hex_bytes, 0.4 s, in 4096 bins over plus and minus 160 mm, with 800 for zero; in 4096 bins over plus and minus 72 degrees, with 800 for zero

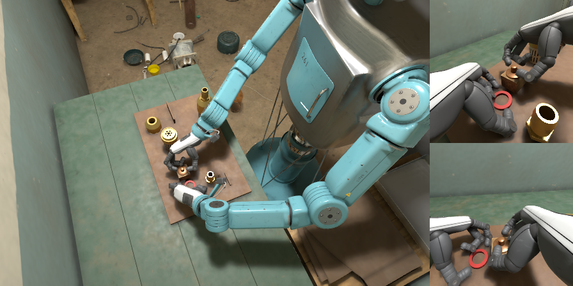R -84 835 341, 0 74 -67, -100 0 0, 15, tips 17 25 107, 17 68 107, 6 44 74. L -58 872 309, 8 81 58, 99 0 -13, 32, tips 16 -14 108, 16 -79 109, 6 -43 74. Base. Camera 1664, 3 88 48, 100 -3 0

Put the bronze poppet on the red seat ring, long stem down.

800800800800800800ECD80084180080E7A2809800800800800800800800800800C4D8057A37EC80C85C7F6800800800800800800
